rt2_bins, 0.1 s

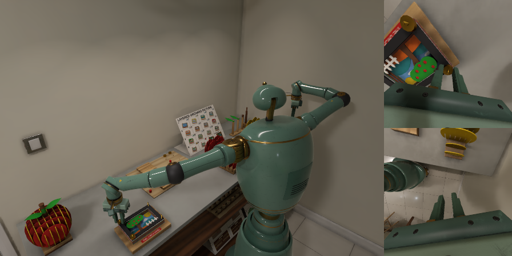R 316 -512 289, 0 0 -100, 61 -79 0, 18. L 230 794 75, 0 1 -100, 60 80 0, 22. Base. Camera -655 886 952, 78 -45 -44, -51 -86 -2

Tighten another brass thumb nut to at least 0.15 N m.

0 128 128 128 128 128 128 212 128 128 128 128 128 82 255 128 128 128
